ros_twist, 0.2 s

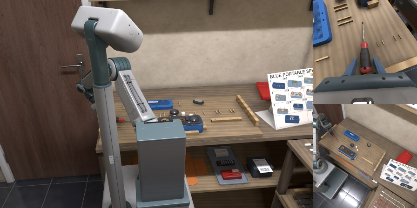R 516 209 52, -16 -55 -82, -96 29 0, 48. Base. Camera -734 58 820, 87 -7 -49, -10 -99 -2

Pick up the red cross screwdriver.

twist: {linear: {x: 0.000, y: 0.001, z: -0.044}, angular: {x: 0.00, y: 0.00, z: 0.00}}
gripper: {position: 0.048}
cmd_vel: {linear: {x: 0.000, y: 0.000}, angular: {z: 0.00}}
